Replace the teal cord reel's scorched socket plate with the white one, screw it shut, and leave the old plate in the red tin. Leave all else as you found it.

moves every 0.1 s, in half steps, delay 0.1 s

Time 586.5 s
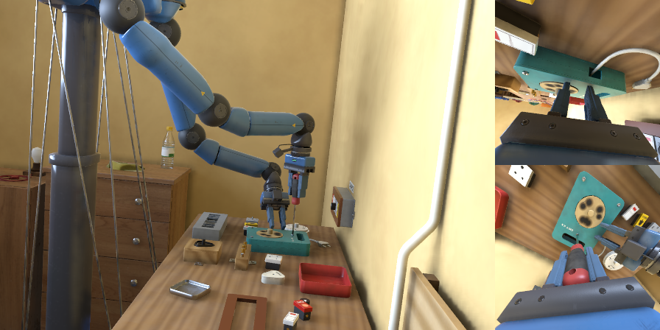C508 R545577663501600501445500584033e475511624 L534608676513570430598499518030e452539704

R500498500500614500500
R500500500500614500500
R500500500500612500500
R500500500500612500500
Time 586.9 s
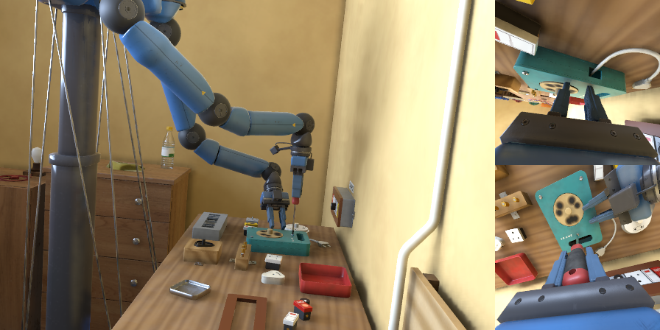C508 R545576663501600499529500596033e475511625 L534608676513570430598499518030e452539704

R500500500500614500500
R500500500500614500500
R500500500500606500500
R500502500500564500500
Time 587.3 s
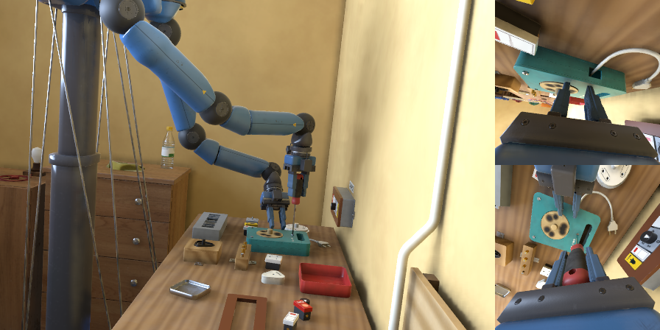C508 R545577663500600499592500540033e476510625 L534608676513570430598499518030e452539704

R500506500500512500500
R500506500500456500500
R500502500500410500500
R500502500500388500500
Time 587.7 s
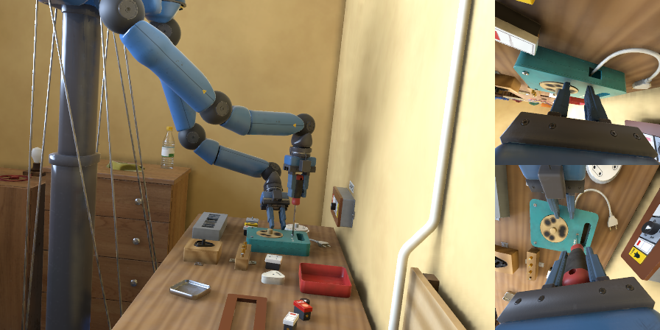C508 R545577663501600499589500546033e476510625 L534608676513570430598499518030e452538704

R500502500500386500500
R500502500500386500500
R500502500500386500500
R500502500500388500500
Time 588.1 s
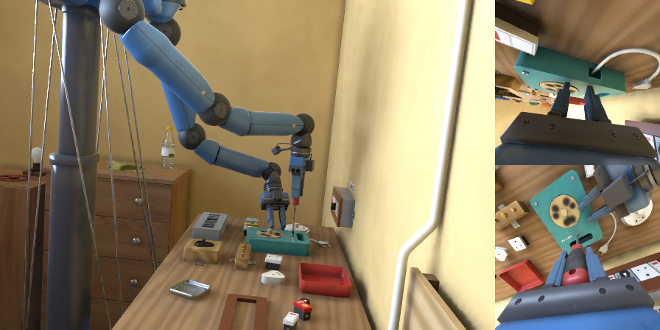C508 R545577663502600500521500598033e475511625 L534608676513570430598499518030e452539704

R500502500500388500500
R500502500498386501500
R500502500498386501500
R500502500500388500500
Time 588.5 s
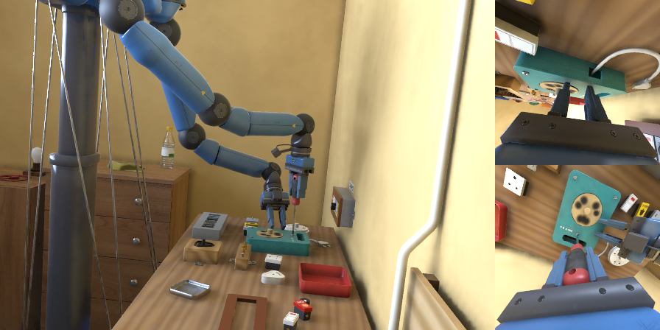C508 R545577663501600501439500579033e475511624 L534608676513570430598499518030e452539704

R499502498500388500500
R500502500500386500500
R500502500498386501500
R500502500498388501500
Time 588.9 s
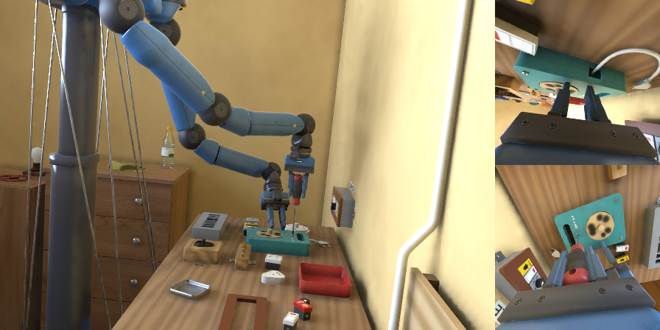C508 R545577663500600501400500505033e475511624 L534608676513570430598499518030e452539704

R499502498500388500500
R499502498500388500500
R499502498500386500500
R500502500500386500500
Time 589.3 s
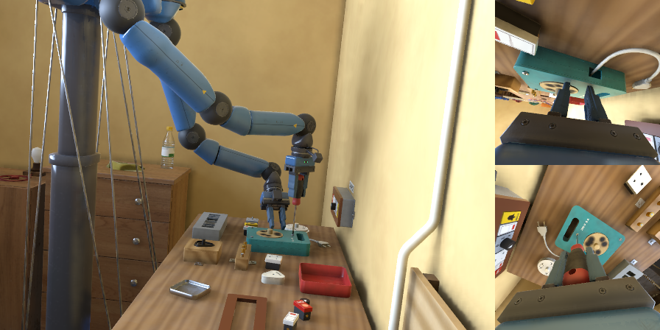C508 R545577663499600501431500427033e476510625 L534608676513570430598499518030e452539704

R500502500500386500500
R500502500500388500500
R500502500500396500500
R500502500500434500500
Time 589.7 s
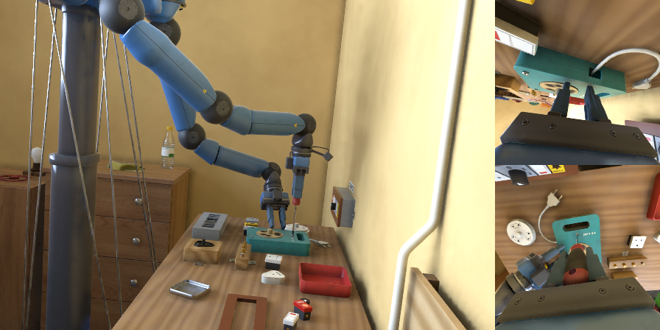C508 R545577663499600500510500401033e476509625 L534608676513570430598499518030e452539704

hold
hold
hold
R500498500
R500496500500508500500
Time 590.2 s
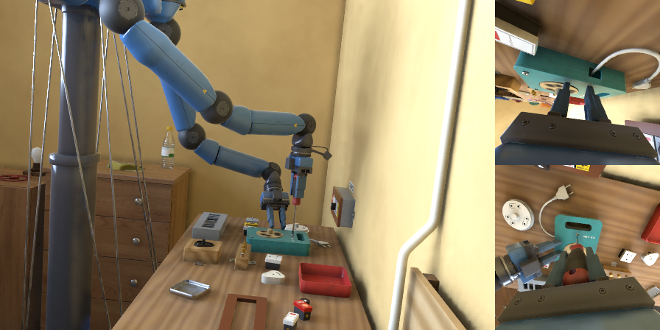C508 R545577663499600500530500404033e476509625 L534608676513570430598499518030e452539704

R500494500500544500500
R500496500500584500500
R500498500500602500500
R500500500500604500500
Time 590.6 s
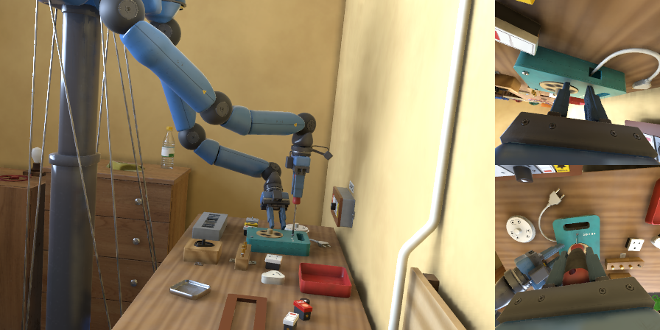C508 R545576663499600500496500400033e476510625 L534608676513570430598499518030e452539704

R500500500500604500500
R500500500501604502500
R500498500501604502500
R500498500498604501500
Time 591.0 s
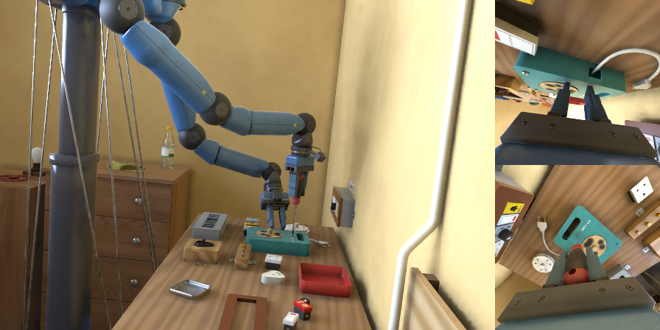C508 R545576663499600501426500433033e476510624 L534608676513570430598499518030e452539704

R500500500498604501500
R501500502500604500500
R500500500500606500500
R500498500500604500500
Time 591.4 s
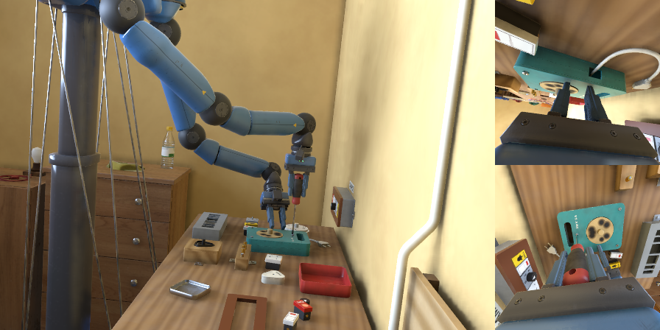C508 R545576663500600501400500507033e476510624 L534608676513570430598499518030e452539704

R500498500500604500500
R500500500500604500500
R500500500500604500500
R500500500500596500500
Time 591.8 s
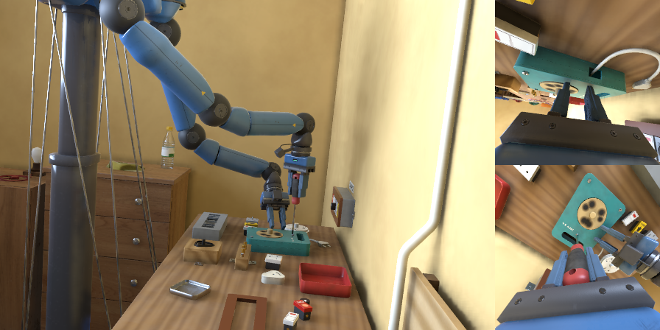C508 R545576663501600501429500570033e475511624 L534608676513570430598499518030e452539704

R500502500500560500500
R500506500500514500500
R500506500500460500500
R500504500498418501500
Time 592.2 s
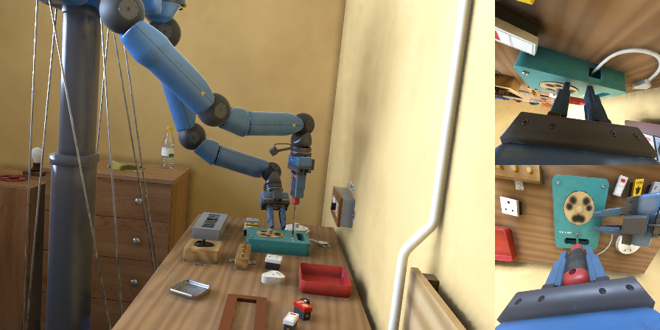C508 R545577663502600501475500597033e475511624 L534608676513570430598499518030e452539704

R500502500498400501500
R500502500500396500500
R499502498501396502500
R500502500500396500500
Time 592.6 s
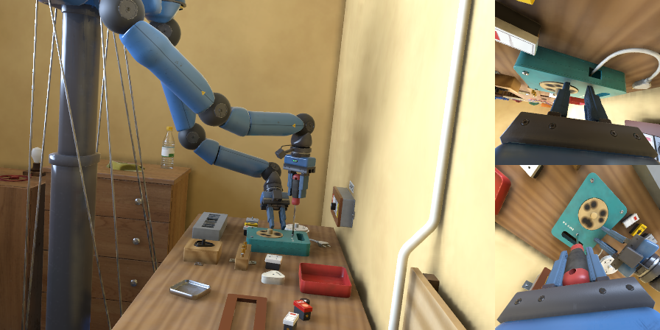C508 R545577663501600501419500559033e475511624 L534608676513570430598499518030e452539704

R500504500500396500500
R500504500500398500500
R499504498500398500500
R499504498500404500500
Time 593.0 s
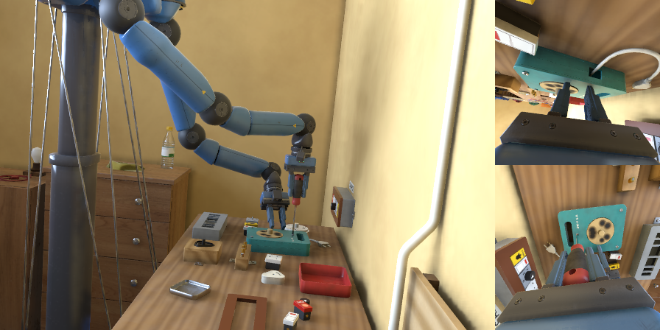C508 R545577663500600502401500484033e476510624 L534608676513570430598499518030e452539704

R500504500500440500500
hold
hold
hold
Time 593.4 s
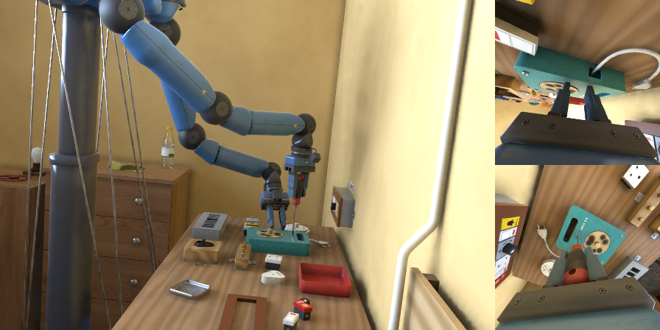C508 R545577663499600501419500441033e476510625 L534608676513570430598499518030e452539704

R500486500500516500500
R496472502498536501500
R486470507498564501500
R475478513498590501500
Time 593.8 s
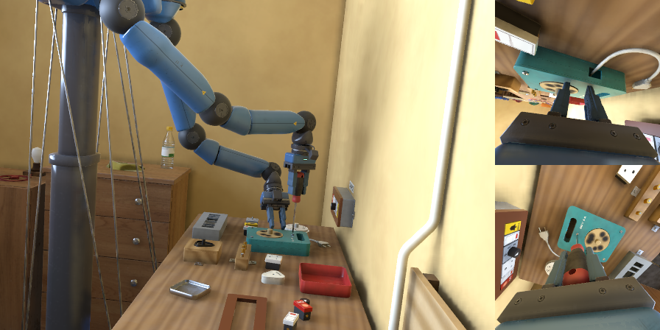C508 R545575663500600501414500449033e475510625 L534608676513570430598499518030e452539704

R469488514498602501500
R469496514498606501500
R472500515498606501500
R472500512498606501500
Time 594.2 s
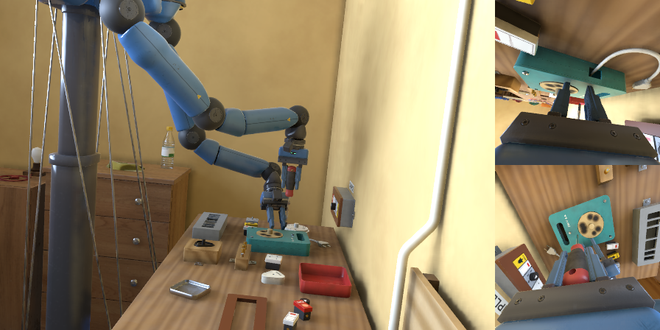C508 R539571666500600500403500525033e471515625 L534608676513570430598499518030e452539704

R474498511500606500500
R472500512500606500500
R472500512498606501500
R473500509498608501500
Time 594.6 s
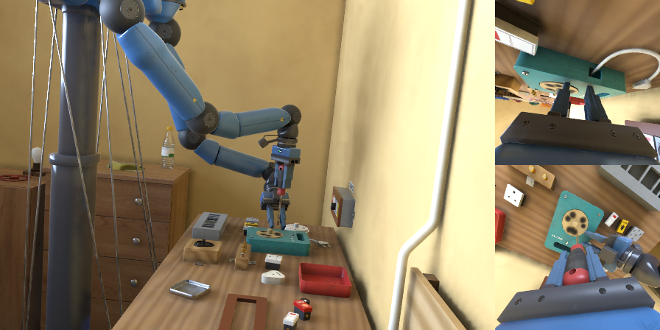C508 R533571669499600500451500587033e466518625 L534608676513570430598499518030e452539704

R473500509500606500500
R472498510499606498500
R470498511497606499500
R470500511498606501500
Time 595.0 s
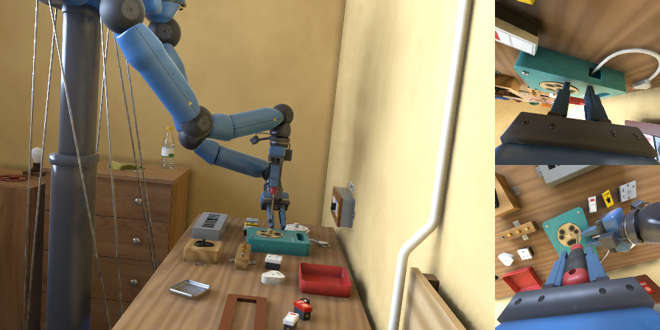C508 R526571672500600500531501595033e462521625 L534608676513570430598499518030e452539704

R468500512500606500500
R468500512499606498500
R464500514499606498500
R463500515499600498500
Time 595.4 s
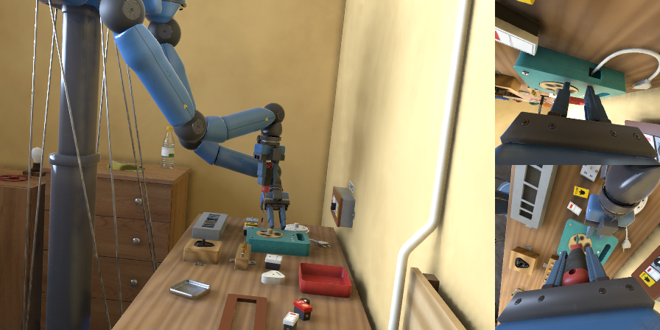C508 R520571674499600499586501552033e458524626 L534608676513570430598499518030e452539704

R467502515499582498500
R472506512500558500500
R485506506500530500500
R496502502500510500500
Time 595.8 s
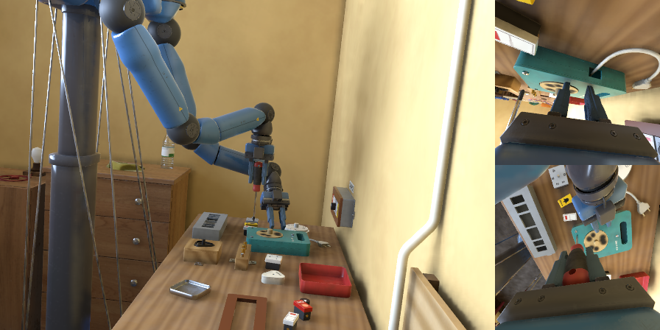C508 R512572677500600499598500482033e453527626 L534608676513570430598499518030e452539704

hold
hold
R500498500
hold
hold
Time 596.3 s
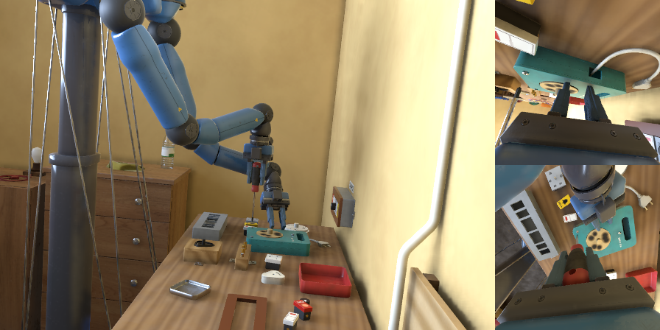C508 R511572678500600499597500478033e453527626 L534608676513570430598499518030e452539704

hold
R502510504
R503522505
R502522504
R501516502
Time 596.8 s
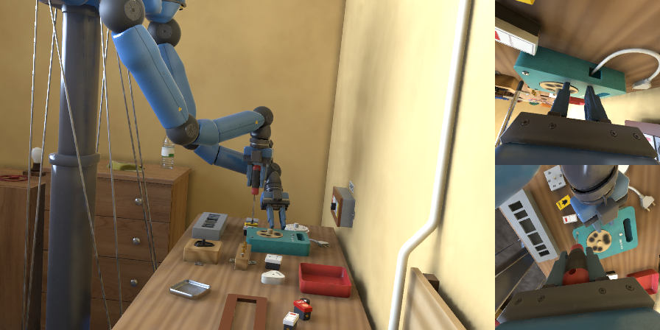C508 R512574678500600499598500478033e453527626 L534608676513570430598499518030e452539704

R500514500
R500512500
R500508500
hold
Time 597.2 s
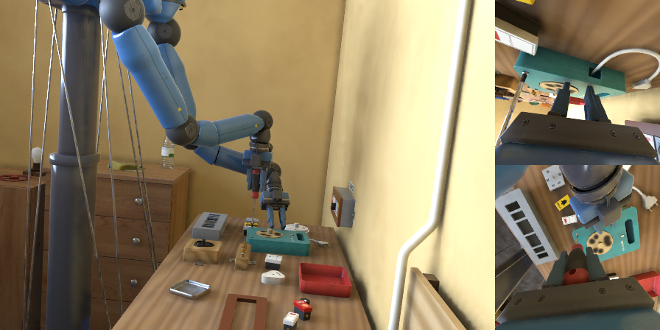C508 R512578678500600499598500478033e453527626 L534608676513570430598499518030e452539704

hold
R500502500500454500500
R502502499500406500500
R502502499500392500500
R500502500500390500500
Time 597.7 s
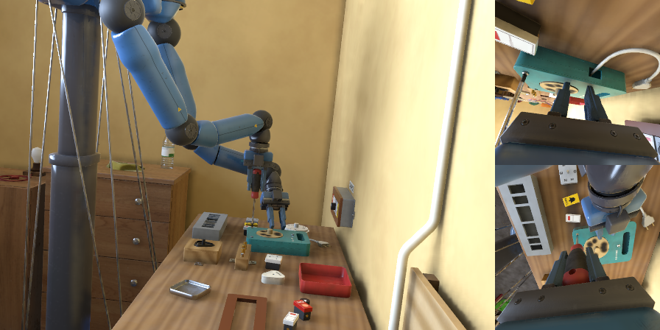C508 R512578678501600499599500512033e453527626 L534608676513570430598499518030e452539704

R500502500500390500500
R500502500500390500500
R500502500500390500500
R500502500500390500500
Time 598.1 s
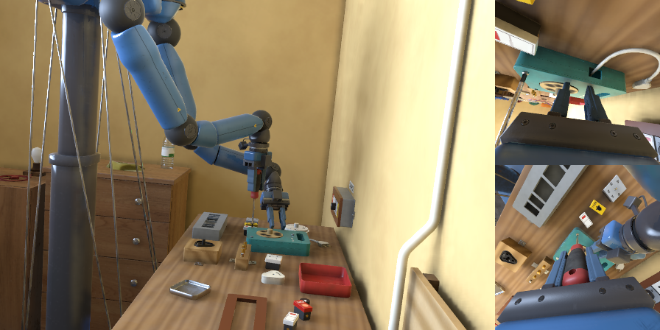C508 R512578678501600499557500582033e452527625 L534608676513570430598499518030e452539704

R500502500500390500500
R500502500500390500500
R500502500498390501500
R500502500498390501500
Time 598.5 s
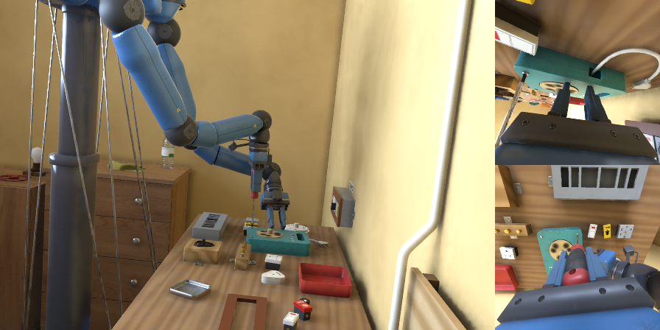C508 R512578679502600500487500599033e452528625 L534608676513570430598499518030e452539704

R500502500500392500500
R500502500500392500500
R500502500500390500500
R500502500500390500500
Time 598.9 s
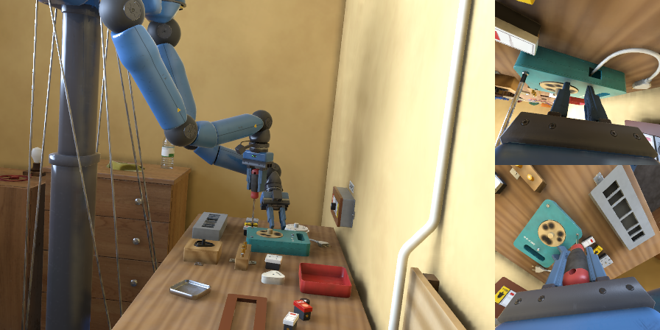C508 R512578679501600501412500548033e452528625 L534608676513570430598499518030e452539704

R500502500500392500500
R500502500500390500500
R500502500500390500500
R499502498500392500500
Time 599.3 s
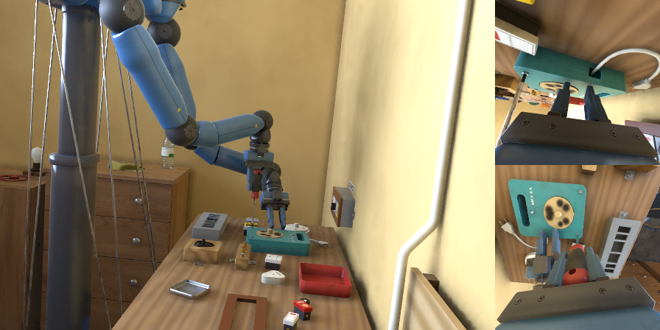C508 R512578679500600501406500466033e453527625 L534608676513570430598499518030e452539704

R499502498500392500500
R500502500500390500500
R500502500500390500500
R500502500500390500500
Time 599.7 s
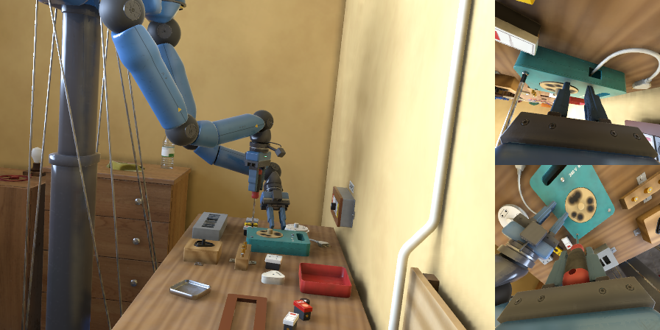C508 R512578679499600501462500407033e453527625 L534608676513570430598499518030e452539704

R500502500500390500500
R500502500500398500500
R500502500500438500500
R500502500500480500500
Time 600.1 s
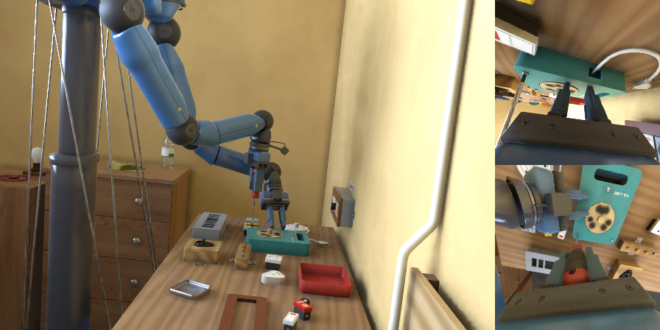C508 R512578679499600500533500406033e453527626 L534608676513570430598499518030e452539704

hold
hold
R500498500
R502496499500508500500
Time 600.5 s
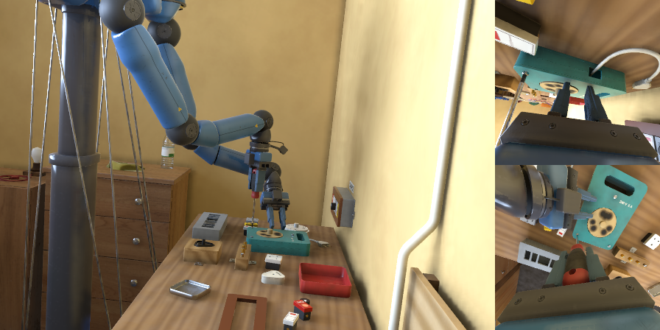C508 R512578679499600500550500413033e453527626 L534608676513570430598499518030e452539704

R502496499500548500500
R500496500500592500500
R500498500500610500500
R500498500500612500500
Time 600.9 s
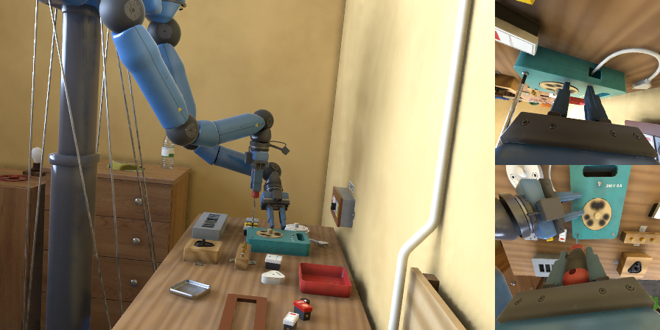C508 R512577678499600500516500401033e453527625 L534608676513570430598499518030e452539704

R501498502500612500500
R501500502500614500500
R500500500500614500500
R500500500500614500500
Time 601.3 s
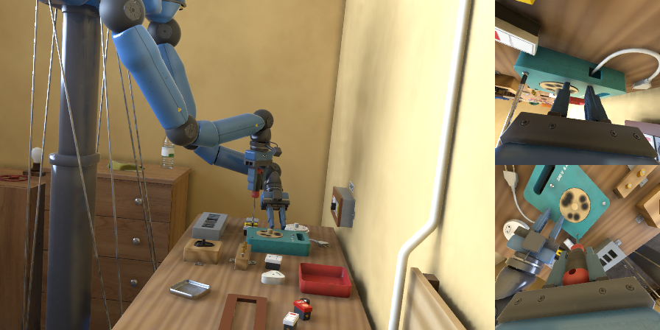C508 R512577679500600501427500432033e453527625 L534608676513570430598499518030e452539704

R500500500500612500500
R500500500500612500500
R500498500500612500500
R500498500501614502500
